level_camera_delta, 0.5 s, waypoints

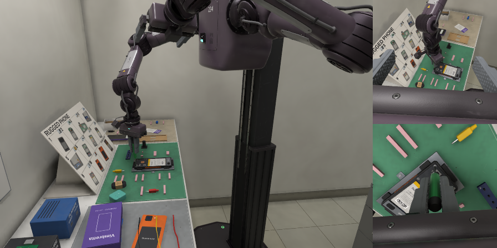R -228 459 948, 0 100 0, -88 0 47, 14. L -74 5 701, -42 45 79, 90 13 41, 110. Base. Camera 562, 0 34 94, 100 0 0

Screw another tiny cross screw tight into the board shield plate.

R498502501499623499486 L500500500500500500500
